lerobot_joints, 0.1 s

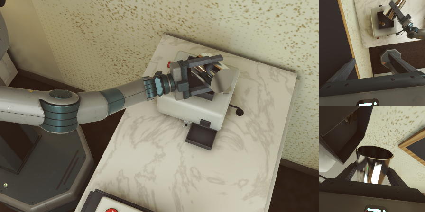R joints 88 -11 -128 61 -25 -44 -152, 834 276 253, 80 60 0, -25 33 91, 95. L joints 141 -11 120 84 39 84 124, 562 456 519, 0 0 -100, 0 -100 0, 128. Torso joints 855. Camera 909 -481 1282, -18 47 -86, 93 36 0
{"right_j1.pos": 87.6, "right_j2.pos": -10.8, "right_j3.pos": -127.5, "right_j4.pos": 61.4, "right_j5.pos": -25.2, "right_j6.pos": -44.5, "right_j7.pos": -152.1, "right_grip.pos": 74, "left_j1.pos": 141.1, "left_j2.pos": -11.1, "left_j3.pos": 119.9, "left_j4.pos": 84.3, "left_j5.pos": 38.6, "left_j6.pos": 83.8, "left_j7.pos": 123.7, "left_grip.pos": 100, "t1.pos": 855.5}

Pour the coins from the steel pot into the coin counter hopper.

{"right_j1.pos": 87.8, "right_j2.pos": -12.0, "right_j3.pos": -129.5, "right_j4.pos": 61.5, "right_j5.pos": -25.4, "right_j6.pos": -46.7, "right_j7.pos": -155.6, "right_grip.pos": 67, "left_j1.pos": 141.1, "left_j2.pos": -11.1, "left_j3.pos": 119.9, "left_j4.pos": 84.3, "left_j5.pos": 38.6, "left_j6.pos": 83.8, "left_j7.pos": 123.7, "left_grip.pos": 100, "t1.pos": 855.5}
